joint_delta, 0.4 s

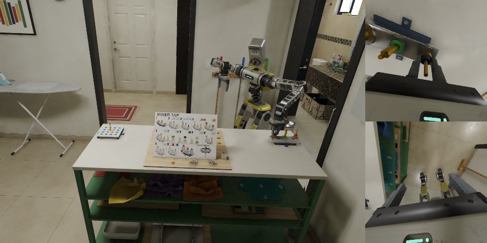R joints 108 13 -87 90 108 -97 79, 404 8 263, 0 0 -100, 0 -100 0, 110. L joints 27 102 -50 87 102 -69 60, 300 595 79, 0 0 -100, 95 -30 0, 28. Torso joints 446. Base. Camera 1622 1713 927, -39 -81 -44, -91 42 3

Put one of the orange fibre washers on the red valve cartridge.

L502504504502502494500506 B500500500
